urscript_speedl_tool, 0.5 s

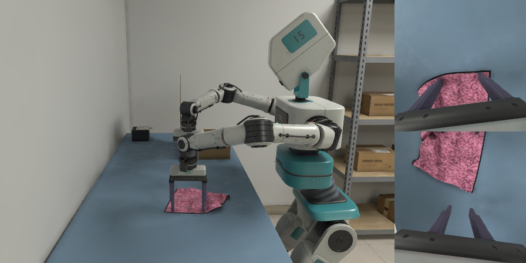R -36 519 1477, 0 100 0, -99 0 14, 52. L -32 597 1219, 0 100 1, -100 0 1, 105. Base. Camera 611, 0 24 97, 100 0 0

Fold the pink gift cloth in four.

speedl(in_tool([0.000, 0.000, 0.000, 0.00, 0.00, 0.00]), a=5) # right
rq_move(151) # right
speedl(in_tool([0.073, -0.012, 0.000, 0.00, 0.00, 0.00]), a=5) # left
rq_move(46) # left
set_base([0.000, 0.000, 0.000])
